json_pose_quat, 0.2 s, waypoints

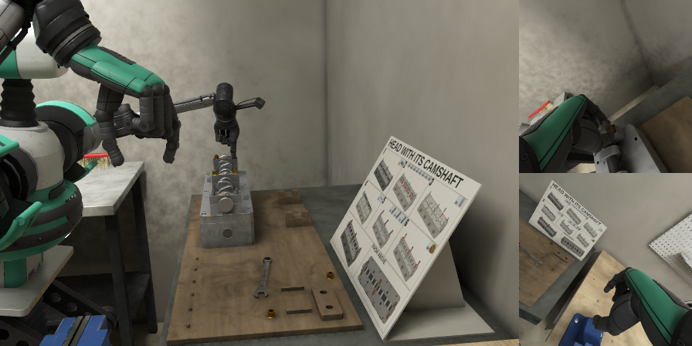R 348 -347 1215, 0 0 -100, 100 1 0, 30, tips 15 16 125, 15 78 126, 6 44 74, -10 40 66, -22 39 59. L 456 562 1010, 0 5 -100, -1 -100 -5, 2, tips 15 -35 125, 16 -61 125, 6 -44 74, -10 -40 66, -21 -39 60. Base. Camera 461 -944 1341, 5 97 -26, 100 -6 -5
{"right": {"position": [0.348, -0.347, 1.215], "rotation": [0.001, 0.704, 0.710, -0.001], "gripper": 0.030, "thumb": [0.015, 0.016, 0.125], "index": [0.015, 0.078, 0.126], "middle": [0.006, 0.044, 0.074], "ring": [-0.010, 0.040, 0.066], "little": [-0.022, 0.039, 0.059]}, "left": {"position": [0.456, 0.562, 1.010], "rotation": [0.026, -1.000, 0.006, 0.001], "gripper": 0.002, "thumb": [0.015, -0.035, 0.125], "index": [0.016, -0.061, 0.125], "middle": [0.006, -0.044, 0.074], "ring": [-0.010, -0.040, 0.066], "little": [-0.021, -0.039, 0.060]}, "base": [0.000, 0.000, 0.000]}

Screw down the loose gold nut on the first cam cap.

{"right": {"little": [-0.021, 0.039, 0.060]}, "left": {"position": [0.456, 0.564, 1.009], "rotation": [0.026, -0.990, 0.137, -0.003], "gripper": 0.000, "thumb": [0.015, -0.039, 0.123], "index": [0.016, -0.058, 0.124]}}
